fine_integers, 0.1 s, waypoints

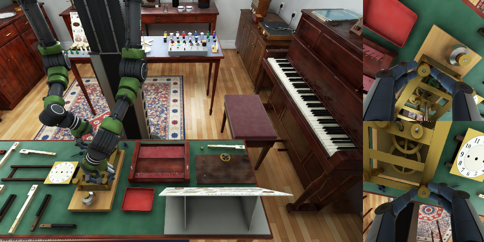R 391 -53 906, 0 -1 -100, 34 -94 1, 20, tips 0 -20 145, 12 17 146, -12 17 146. L 580 68 905, -1 2 -100, 41 -91 -2, 25, tips 0 22 145, 12 -21 147, -12 -20 147. Base. Camera 980 401 1655, -71 0 -71, 1 100 -1
39095,-5328,90588,30866,5376,41,1990,0,-1980,14473,1151,1716,14604,-1152,1723,14612,57970,6824,90528,-30529,-6582,82,2523,0,2182,14531,1151,-2079,14670,-1152,-2023,14658,0,0,0

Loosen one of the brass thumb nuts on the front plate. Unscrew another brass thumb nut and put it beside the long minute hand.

39012,-5290,90627,31091,-4451,62,1787,0,-1939,14457,1152,1638,14655,-1152,1517,14560,58117,6683,90669,-31194,3599,-49,2440,0,2135,14524,1151,-2046,14666,-1152,-1943,14653,-19,-74,-3
